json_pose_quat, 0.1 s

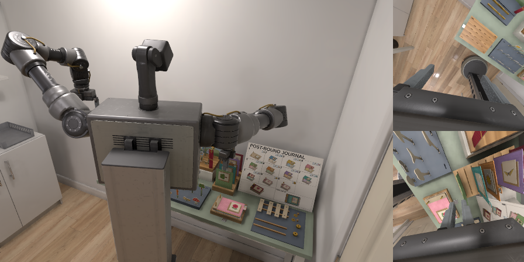R 450 -308 993, 0 0 -100, 89 -46 0, 15. L 425 436 1292, 0 0 -100, 0 -100 0, 110. Base. Camera -719 -216 1797, 89 6 -45, 8 -100 3
{"right": {"position": [0.450, -0.308, 0.993], "rotation": [0.002, -0.855, -0.518, 0.000], "gripper": 0.015}, "left": {"position": [0.425, 0.436, 1.292], "rotation": [0.000, -1.000, 0.000, 0.000], "gripper": 0.110}, "base": [0.000, 0.000, 0.000]}

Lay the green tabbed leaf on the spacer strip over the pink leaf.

{"right": {"position": [0.466, -0.311, 0.992], "rotation": [0.002, -0.820, -0.573, 0.000]}}
